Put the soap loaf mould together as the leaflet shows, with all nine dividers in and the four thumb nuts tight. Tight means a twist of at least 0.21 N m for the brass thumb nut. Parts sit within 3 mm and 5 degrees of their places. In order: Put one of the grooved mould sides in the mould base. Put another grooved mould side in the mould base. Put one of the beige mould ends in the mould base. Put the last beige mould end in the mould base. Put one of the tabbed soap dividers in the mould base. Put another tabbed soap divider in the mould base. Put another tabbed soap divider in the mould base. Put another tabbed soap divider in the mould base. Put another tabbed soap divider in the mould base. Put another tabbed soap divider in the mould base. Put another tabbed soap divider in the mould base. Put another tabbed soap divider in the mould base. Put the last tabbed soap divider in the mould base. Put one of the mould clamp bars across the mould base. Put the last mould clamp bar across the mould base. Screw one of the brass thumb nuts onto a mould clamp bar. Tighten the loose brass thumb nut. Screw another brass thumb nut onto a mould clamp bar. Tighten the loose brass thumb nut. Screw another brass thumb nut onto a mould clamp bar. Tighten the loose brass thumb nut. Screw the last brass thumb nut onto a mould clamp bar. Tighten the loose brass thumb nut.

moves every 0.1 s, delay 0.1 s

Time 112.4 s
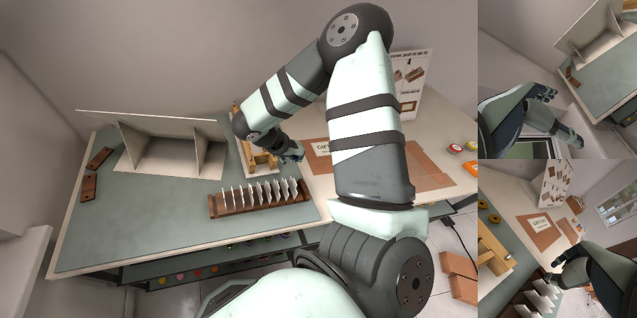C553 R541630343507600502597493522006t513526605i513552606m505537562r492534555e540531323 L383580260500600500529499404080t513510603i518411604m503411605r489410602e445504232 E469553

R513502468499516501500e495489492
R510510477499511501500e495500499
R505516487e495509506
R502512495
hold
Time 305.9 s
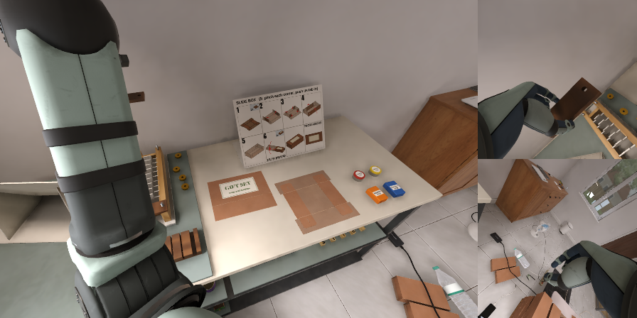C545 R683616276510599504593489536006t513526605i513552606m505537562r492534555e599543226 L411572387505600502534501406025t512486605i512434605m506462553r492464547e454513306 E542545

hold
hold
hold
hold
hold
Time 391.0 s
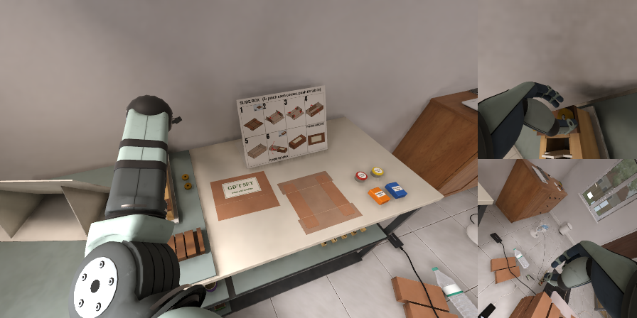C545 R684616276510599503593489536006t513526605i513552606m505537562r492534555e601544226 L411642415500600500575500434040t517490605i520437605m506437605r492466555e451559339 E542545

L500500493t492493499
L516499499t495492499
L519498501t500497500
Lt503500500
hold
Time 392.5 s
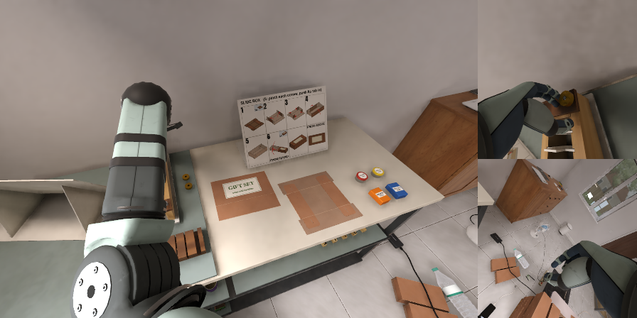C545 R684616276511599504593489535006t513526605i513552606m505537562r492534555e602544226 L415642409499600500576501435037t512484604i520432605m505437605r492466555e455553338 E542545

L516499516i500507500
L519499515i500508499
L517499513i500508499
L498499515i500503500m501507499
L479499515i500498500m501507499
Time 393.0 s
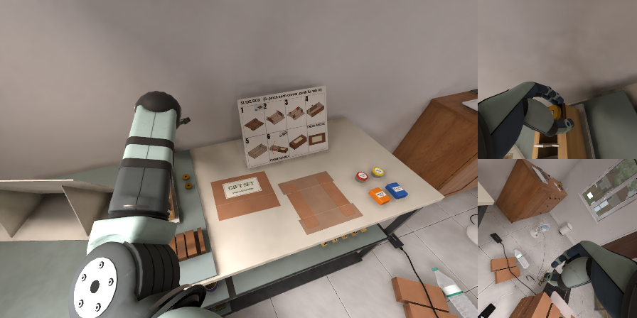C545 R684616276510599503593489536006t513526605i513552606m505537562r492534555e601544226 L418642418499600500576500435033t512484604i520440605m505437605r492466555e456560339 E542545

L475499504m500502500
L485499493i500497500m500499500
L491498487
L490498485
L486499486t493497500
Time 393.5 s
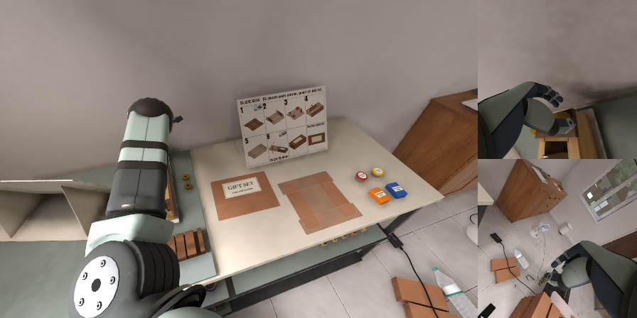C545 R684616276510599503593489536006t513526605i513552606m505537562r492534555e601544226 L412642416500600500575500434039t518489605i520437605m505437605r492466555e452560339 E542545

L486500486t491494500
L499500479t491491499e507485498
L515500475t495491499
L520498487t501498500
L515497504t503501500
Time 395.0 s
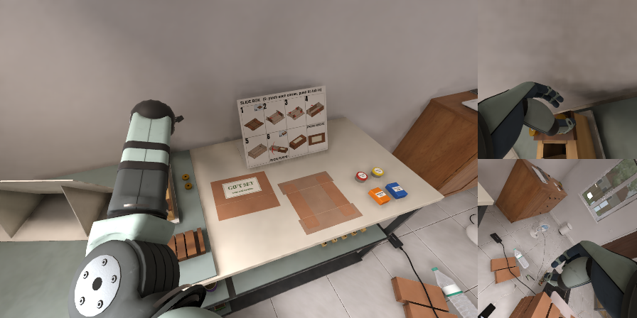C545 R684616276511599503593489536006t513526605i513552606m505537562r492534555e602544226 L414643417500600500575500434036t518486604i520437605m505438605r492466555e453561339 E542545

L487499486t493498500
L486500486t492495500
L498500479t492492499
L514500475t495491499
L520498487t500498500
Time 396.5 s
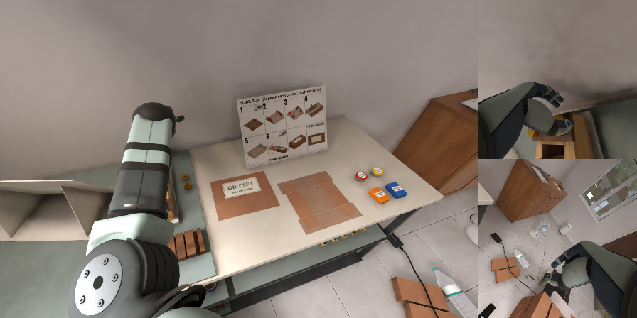C545 R684616276511599503593489536006t513526605i513552606m505537562r492534555e602544226 L414643419500600500575500434035t516485604i520437605m505438605r492466555e453563339 E542545

L490499485m500499500
L486500485t492499500
L485500487t490497500
L497500490t489495500
L511500493
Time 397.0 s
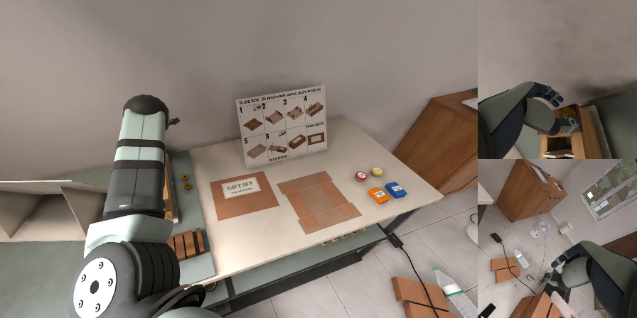C545 R684616276510599503593489536006t513526605i513552606m505537562r492534555e601544226 L411643414500600500576500435040t518490605i520437605m505437605r492466555e451558338 E542545

L514499498t488491499
Lt496496499
L503499499t501500500
Lt504502500
hold
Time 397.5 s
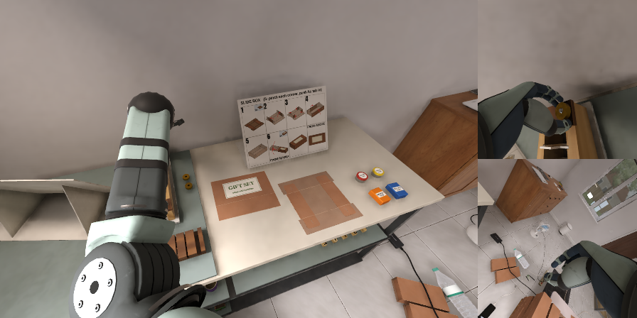C545 R684616276510599503593489536006t513526605i513552606m505537562r492534555e602544226 L415643414500600500576500434033t511483604i520437605m505437605r492466555e454558338 E542545

Lt502501500
hold
hold
L499498484
L498497473
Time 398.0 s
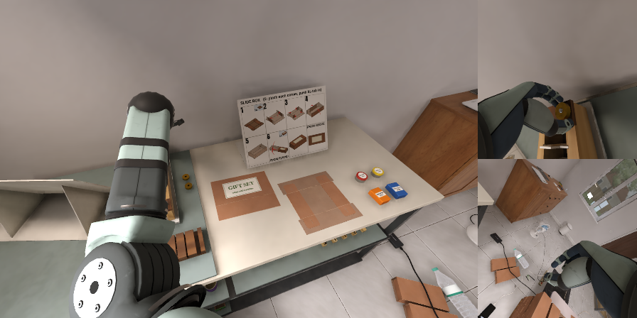C545 R684616276510599503593489536006t513526605i513552606m505537562r492534555e602544226 L415643412500600500576500434034t512484604i520437605m505437605r492466555e454555338 E542545

L501497485
L506499502i499506500
L512499514i499506500
L516498516
L520498516i501507500
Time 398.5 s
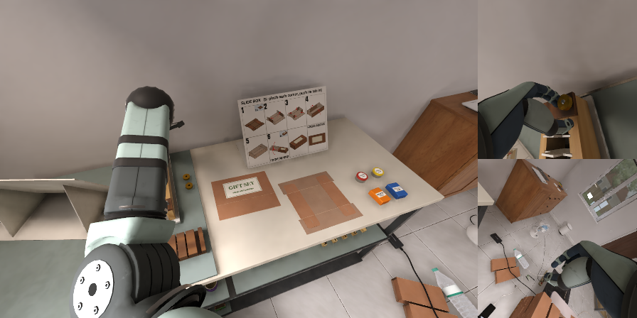C545 R685616276511599503593489535006t513526605i513552606m505537562r492534555e603544226 L418643413499600500576500435037t512484604i519433606m505436605r492466555e457555339 E542545

L518499514500501499500i501508499
L502498517m501505499
L479498516i501499500m501506499
L475499505i500497500m500502500
L485499492m500500501
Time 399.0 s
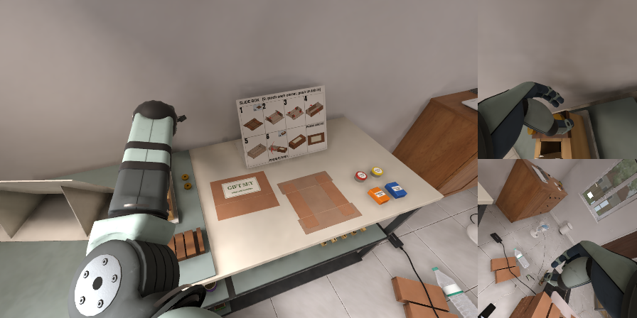C545 R684616276510599503593489536006t513526605i513552606m505537562r492534555e601544226 L414643420500600499576499435034t514485604i520439605m506438605r492466555e453564340 E542545

L491498486m500499500
L490499485
L486499487t493497500
L485500486t491496500
L497500476t490494500
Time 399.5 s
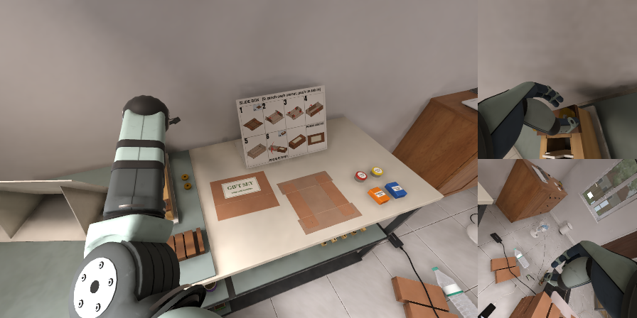C545 R684616276510599503593489536006t513526605i513552606m505537562r492534555e601544225 L411642415501600501575500434040t523490605i520437605m506437605r492466555e450559338 E542545

L509500469t485491499e514476495
L518497485t494495499
L515498504t500500499
L514499515t503502500
L516499517i501502500
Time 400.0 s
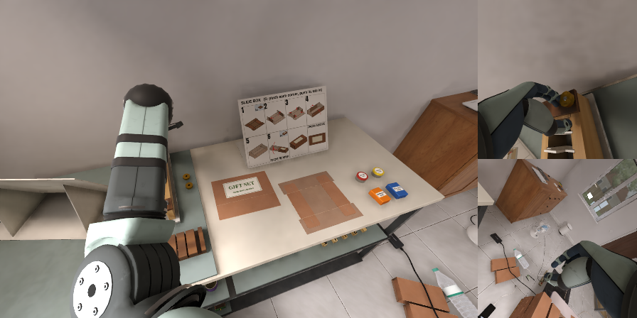C545 R684616276511599503593489535006t513526605i513552606m505537562r492534555e602544226 L417642412500600500576500435037t512484604i519432605m506437605r492466555e456554338 E542545

L520499516i501504500
L517499513i501506500m500502500
L499498515m501506499
L479498516i500501500m500506499
L475499505i500499500m500502500
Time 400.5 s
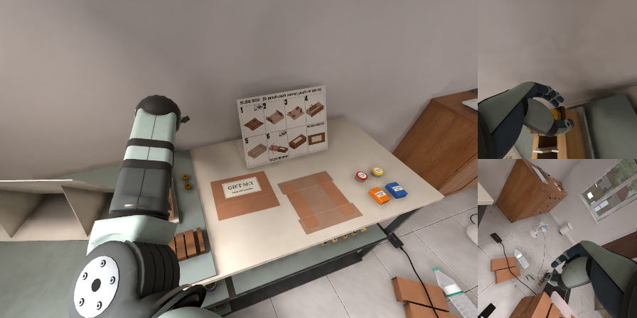C545 R684616276510599503593489536006t513526605i513552606m505537562r492534555e601544226 L416642419500600500576500435034t512485604i520438605m506437605r492466555e454563340 E542545

L485499492m500499500
L491498486m500499500
L490499485
L487499486t493496500
L486499488t491495500
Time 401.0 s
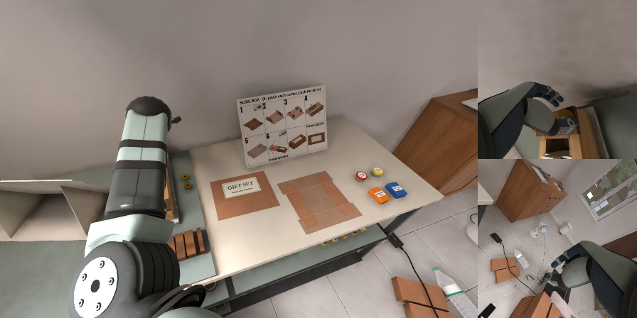C545 R684616276510599503593489536006t513526605i513552606m505537562r492534555e601544226 L411642416501600500575500434039t521489605i520437605m505437605r492466555e451559338 E542545

L498500491t490493500
L511500493t489491499
L515498498t490490498
Lt495494499
Lt500501500
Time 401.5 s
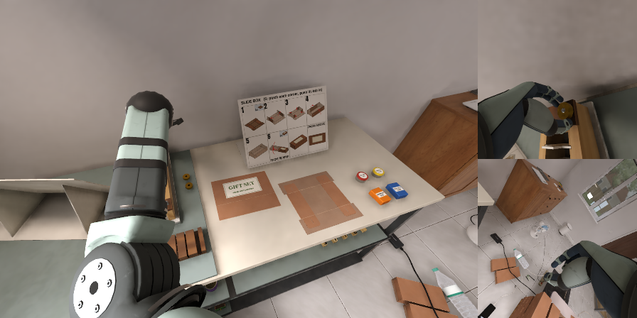C545 R684615276511599503593489535006t513526605i513552606m505537562r492534555e602544226 L415642414500600500576500435031t508481604i520437605m505437605r492466555e454557339 E542545

Lt504503501
hold
hold
Lt501501500
hold
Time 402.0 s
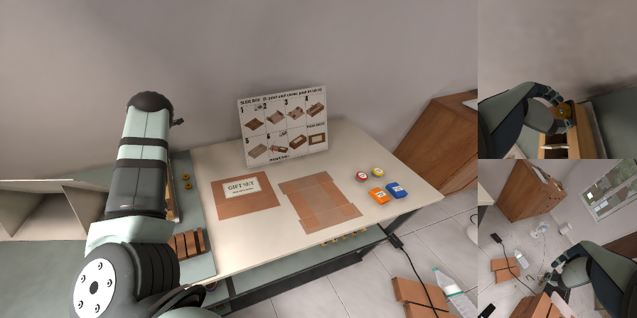C545 R684616276511599503593489536006t513526605i513552606m505537562r492534555e602544226 L415642414500600500576500434034t512484605i520437605m505437605r492466555e454557339 E542545

Lt501498500i500502500m500501500
Lt500495500i500505500m500505500
hold
Lt500495500i500505500m500505500
Lt500495500i500505500m500505500
Lt500501500i500503500m499500500
Lt501488497i499506498m500505498r500500499
Lt503474491i498512496m500511495r500500498
Lt504465484i498516494m500516493
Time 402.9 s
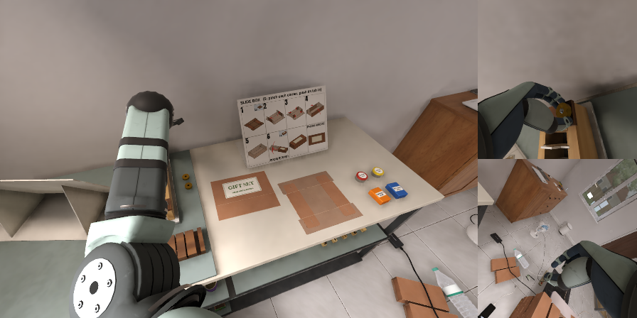C545 R684616276510599503593489536006t513526605i513552606m505537562r492534555e602544226 L415642414500600500576500434023t512479605i520443605m505443605r492466555e454557338 E542545

Lt504467485i498516494m499514494r500500498
Lt504467485i497518494m499515494r500500498
Lr500500498
Lr500500498
L500498499500501500500
L500498499500505500500r500500498
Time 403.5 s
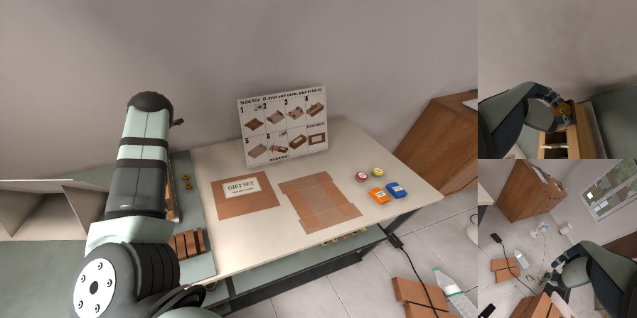C545 R684616276510599503593489536006t513526605i513552606m505537562r492534555e602544226 L415642414500600500575500434020t512477604i519444605m505444605r492466551e454557339 E542545

L500499499500509500500
L500499499500511500500
L500499499500512500500r500499498
L500499499500512500500
L501499499500512500500
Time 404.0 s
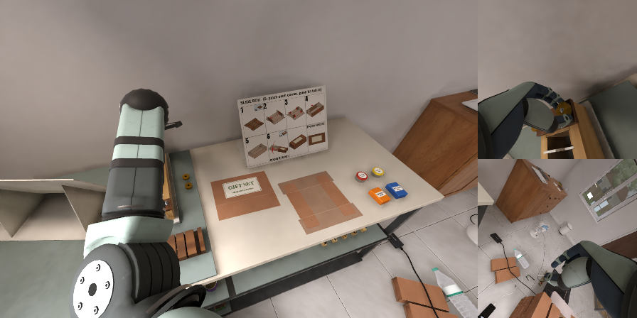C545 R684616276511599503593489536006t513526605i513552606m505537562r492534555e602544226 L415642414500600499562500421020t516477604i519443605m505445604r492466548e451555338 E542545

L501499500500512500500t499467484r500499499
L501499500500512499500
L501499499501512499500
L501499499501512500500t497467485i499519493m500512495r500499499
L502499500500513500500
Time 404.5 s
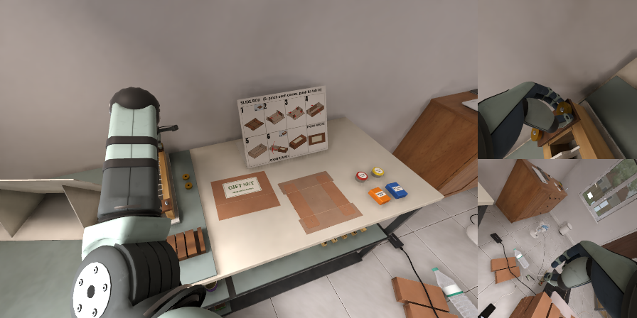C545 R684616276511599503593489536006t513526605i513552606m505537562r492534555e602544226 L415642414500600500544500410020t517477604i519443606m504446604r492464547e448554337 E542545

L502499500500512500500
L501499499500509500500t496467485
L501499499500507500500
L501499500500505499500t495468485
L501499500500504499500
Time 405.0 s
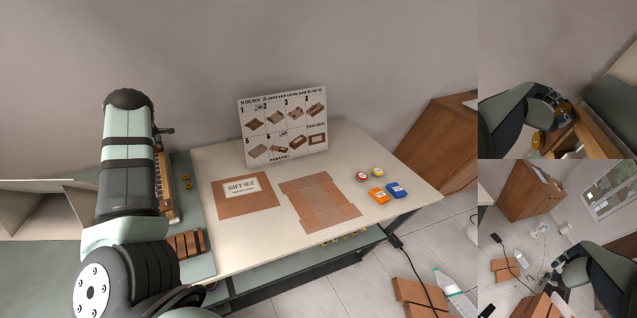C545 R684616276510599503593489536006t513526605i513552606m505537562r492534555e602544226 L415642414500600500531500405019t517477604i521444605m504446604r492464546e445555336 E542545

L501499499500505500500
L501499499500505500500t494467485i497517494
L501499499500505500500
L500499499500504500500t494468485m501515494
L499499499500504500500
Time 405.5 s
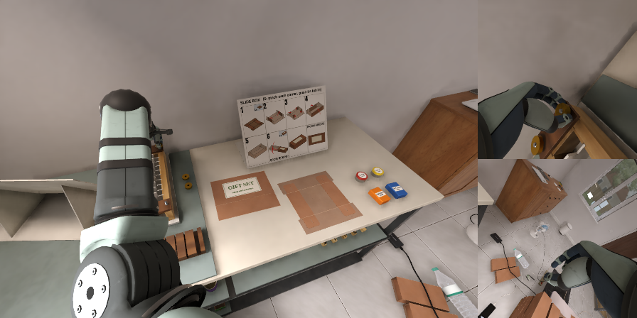C545 R684616276510599503593489536006t513526605i513552606m505537562r492534555e602544226 L415642414500600500524500403019t515477604i521446605m504444605r492464546e443555336 E542545

L499499499500505500500
L499499498500505500500
L499499498500505500500
L499499499500507500500
L499499498500510500500
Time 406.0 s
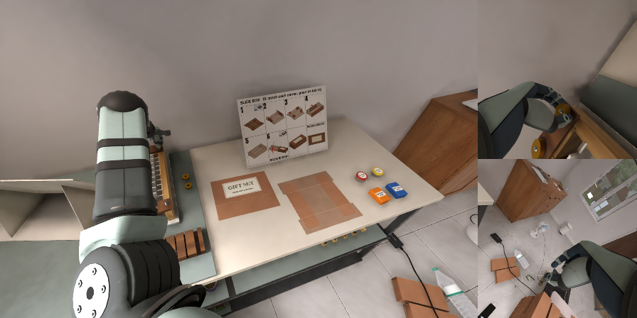C545 R684616276510599503593489536006t513526605i513552606m505537562r492534555e602544226 L415642414500600500514500401019t515477604i521446605m506444605r492464546e441556335 E542545

L499499498500509500500t493468485i497514495m499515493
L498500499500507500500
L498499499500505500500
L498499498500505500500
L498500499500504500500
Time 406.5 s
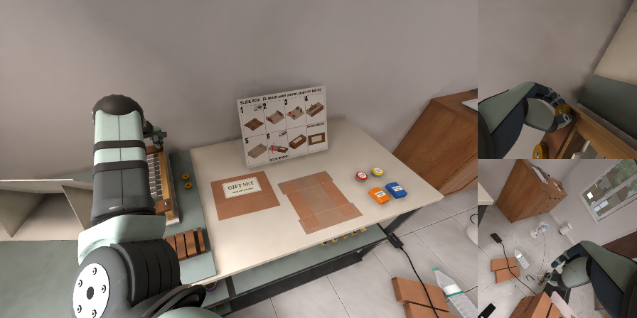C545 R684616276510599503593489536006t513526605i513552606m505537562r492534555e601544226 L415642414500600500505500400019t515477604i520446605m505444605r492464546e439557335 E542545

L498499499500504500500
L498499498500505500500
L500499499500500500500t492468485
hold
hold
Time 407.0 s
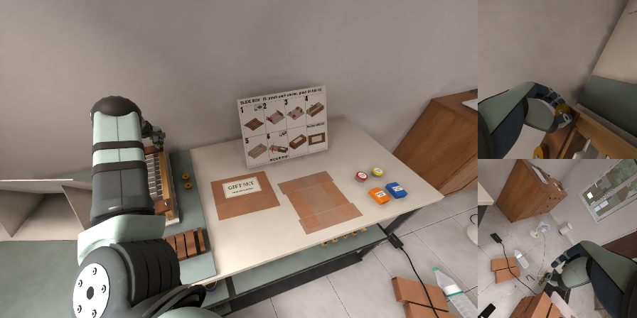C545 R684616276510599503593489535006t513526605i513552606m505537562r492534555e602544226 L416642414500600500503500400019t515477604i520446605m505444605r492464546e439558335 E542545

hold
Lt491468484
Lt493469485i498513495
Lt496485495i499507498m500507497
Lt501500500i501500500m500501500
Lt500501500i500499500m500499500
Li500499500
Lt498500500i500499500m500499500
Lt498500500i500498500m500498500
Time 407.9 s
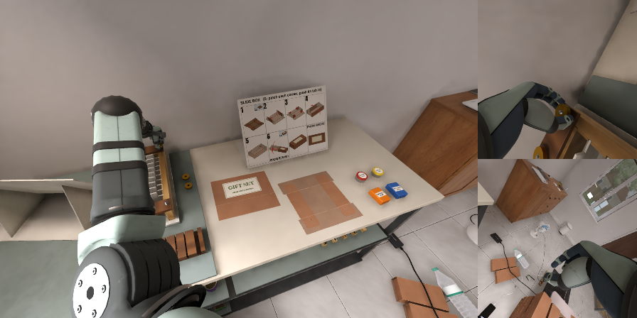C545 R684616276510599503593489536006t513526605i513552606m505537562r492534555e602544226 L416642414500600500502500400024t515480605i520444605m504442605r492464546e439558335 E542545

Lt498505500i500494500m500494500r500500501
Lt497509499i500491500m501491500r500501504
Li500493500m501493500r500502506
Lt499504500m501497500r500502506
Lr500501504
Lt500499500r500500503
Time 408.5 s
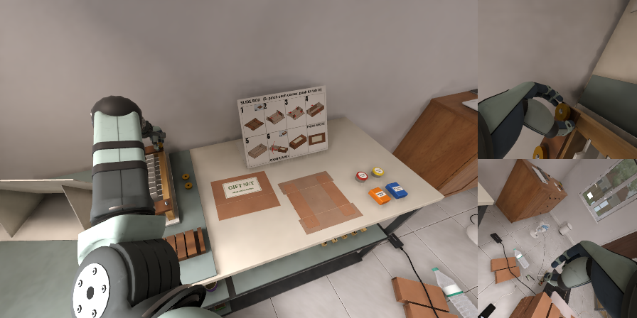C545 R684616276511599503593489536006t513526605i513552606m505537562r492534555e602544226 L416642414500600500502500400040t513488604i520435605m505434605r492466553e439558335 E542545

Lt500499500r500500502
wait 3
L501493499500499500500
L503485499500497500500
L508482501500492500500
L513485502501486500500
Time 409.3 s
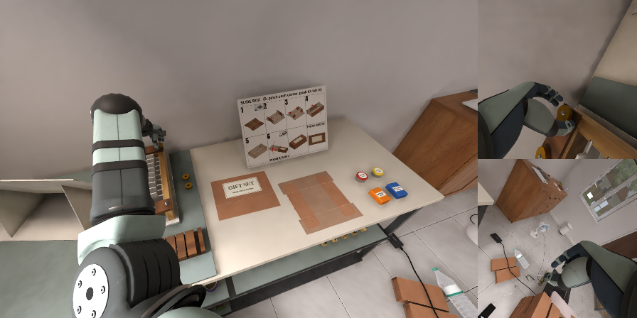C545 R684616276511599503593489536006t513526605i513552606m505537562r492534555e602544226 L417638415501600500508500400039t513487604i520435605m505434605r492466555e441554335 E542545

L515489502501482501500
L516490502500481501500
L517491502500481500500
L517492501500482500500
L517493500500482500500
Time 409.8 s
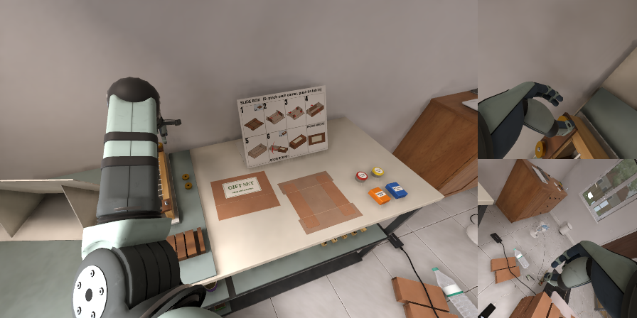C545 R684616276510599503593489536006t513526605i513552606m505537562r492534555e602544226 L425634416500600500537500407039t513487604i520435605m505434605r492466555e453548335 E542545

L517495498500482500500
L519497495500481501500
L521500491500481501500
L522506485500482500500
L520513477500482500500
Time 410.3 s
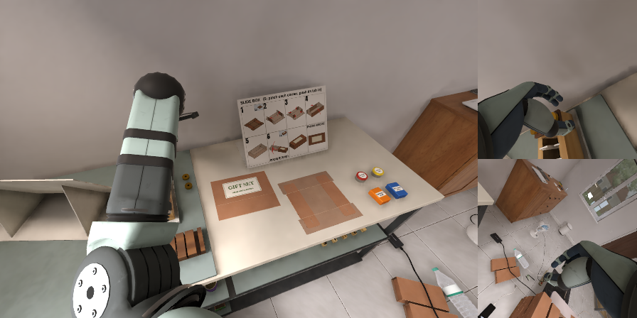C545 R684616276510599503593489536006t513526605i513552606m505537562r492534555e602544226 L435633414500600500566500425039t513487604i520435605m505434605r492466555e466546335 E542545

L515519472500482500500
L510523470500482501500
L507525470500481501500
L505526470500481500500
L505525471500482500500
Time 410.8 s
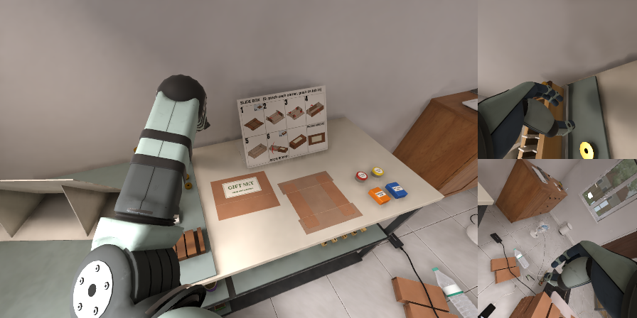C545 R684616276510599503593489536006t513526605i513552606m505537562r492534555e601544226 L441646399500600500589500454039t513487604i520435605m506434605r492466555e474549336 E542545

L505524471500482500500
L504522475500485500500
L502518482500490500500
L501511490500495500500
L501504495500498500500
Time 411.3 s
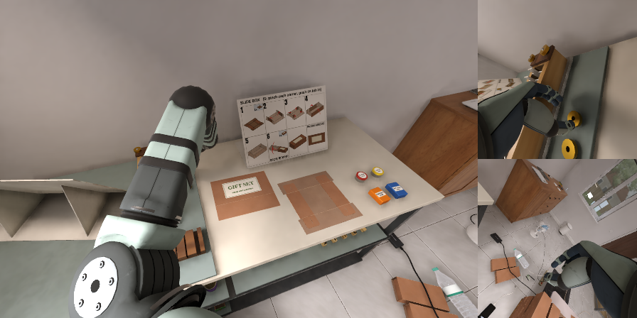C545 R684616276510599503593489536006t513526605i513552606m505537562r492534555e601544226 L443657388500600500597500476039t513487604i520435605m506434605r492466555e476555337 E542545

L500500498
hold
hold
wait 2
L501505499500499499500
L503511499501498499500
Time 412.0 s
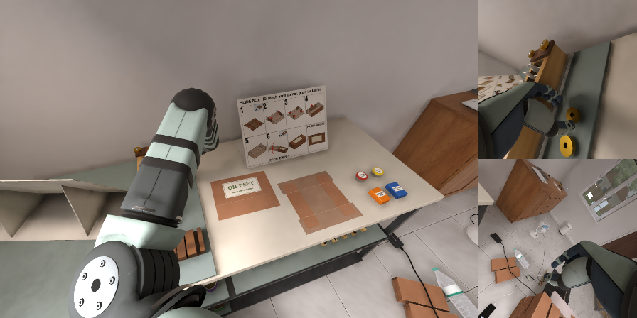C545 R684616276510599503593489536006t513526605i513552606m505537562r492534555e601544226 L443657388500600500597500476039t513487604i520435605m506434605r492466555e476556338 E542545

L502513499
L501513499
L500509499
L500504499
L500501498
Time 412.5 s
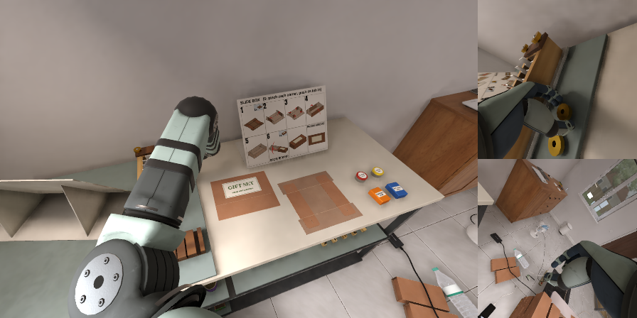C545 R684616276510599503593489536006t513526605i513552606m505537562r492534555e601544226 L444664388500600501598500478039t513487604i520435605m506434605r492466555e476560339 E542545

hold
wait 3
Lt500497500i500503500m500503500
Lt500495500i500504500m500505500
Li500504500m500505500
Lt500496500i500504500m500505500
